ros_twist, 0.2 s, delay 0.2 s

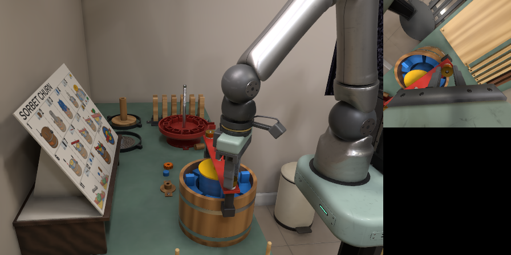R 405 136 226, 0 0 -100, 54 84 0, 29. Base. Camera 596 734 632, -14 -90 -41, -99 14 3

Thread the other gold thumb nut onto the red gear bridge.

twist: {linear: {x: -0.003, y: -0.001, z: -0.001}, angular: {x: 0.00, y: 0.00, z: -2.16}}
gripper: {position: 0.000}
cmd_vel: {linear: {x: 0.000, y: 0.000}, angular: {z: 0.00}}
